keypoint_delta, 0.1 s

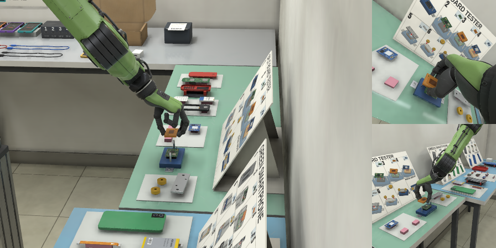R -58 787 1661, 4 100 -2, 99 -4 -14, 32, tips 15 23 124, 24 70 125, 6 70 125, -10 42 56. Base. Camera 869, -1 42 91, 100 2 0

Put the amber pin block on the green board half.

R502514480512498497483500501t500508499i499496499m500496499r500500500 B500500500
